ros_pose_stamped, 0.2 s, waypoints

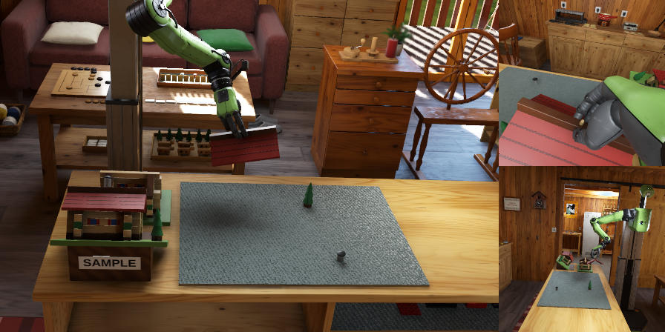R 274 -481 231, 43 -6 -90, -14 -99 0, 9, tips 15 36 123, 24 59 125, 6 61 124, -11 43 56. Base. Camera 93 -2121 1036, 11 87 -49, 99 -8 8
pose: {position: {x: 0.2736, y: -0.4807, z: 0.2308}, orientation: {x: 0.972, y: -0.071, z: 0.224, w: 0.015}}
gripper: {position: 0.0091}
thumb: {thumb_x: 0.0146, thumb_y: 0.0362, thumb_z: 0.1234}
index: {index_x: 0.0241, index_y: 0.0594, index_z: 0.1249}
middle: {middle_x: 0.0061, middle_y: 0.0610, middle_z: 0.1242}
ring: {ring_x: -0.0107, ring_y: 0.0428, ring_z: 0.0558}
base: {forward: 0.0000, left: 0.0000, turn_left: 0.000}

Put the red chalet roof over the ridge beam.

pose: {position: {x: 0.2717, y: -0.4806, z: 0.2318}, orientation: {x: 0.971, y: -0.076, z: 0.226, w: 0.018}}
gripper: {position: 0.0000}
thumb: {thumb_x: 0.0171, thumb_y: 0.0528, thumb_z: 0.1173}
index: {index_x: 0.0221, index_y: 0.0487, index_z: 0.1209}
middle: {middle_x: 0.0053, middle_y: 0.0548, middle_z: 0.1221}
ring: {ring_x: -0.0108, ring_y: 0.0429, ring_z: 0.0558}
base: {forward: -0.0660, left: 0.0000, turn_left: 0.000}
